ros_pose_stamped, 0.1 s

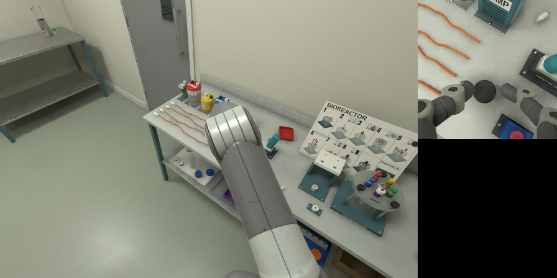R 793 297 118, 54 2 -84, 11 -99 5, 35, tips 0 -30 175, 30 124 158, 0 28 178, -30 122 159. Base. Camera 18 180 878, 67 20 -72, 28 -96 0
pose: {position: {x: 0.7929, y: 0.2965, z: 0.1182}, orientation: {x: 0.957, y: 0.060, z: 0.282, w: 0.009}}
gripper: {position: 0.0348}
thumb: {thumb_x: 0.0000, thumb_y: -0.0300, thumb_z: 0.1754}
index: {index_x: 0.0303, index_y: 0.1239, index_z: 0.1577}
middle: {middle_x: 0.0000, middle_y: 0.0281, middle_z: 0.1779}
ring: {ring_x: -0.0303, ring_y: 0.1221, ring_z: 0.1593}
base: {forward: 0.0000, left: 0.0000, turn_left: 0.000}

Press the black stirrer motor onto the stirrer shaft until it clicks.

pose: {position: {x: 0.7932, y: 0.2960, z: 0.1177}, orientation: {x: 0.957, y: 0.063, z: 0.285, w: 0.003}}
gripper: {position: 0.0349}
thumb: {thumb_x: 0.0000, thumb_y: -0.0301, thumb_z: 0.1753}
index: {index_x: 0.0303, index_y: 0.1242, index_z: 0.1575}
middle: {middle_x: 0.0000, middle_y: 0.0282, middle_z: 0.1773}
ring: {ring_x: -0.0303, ring_y: 0.1258, ring_z: 0.1558}
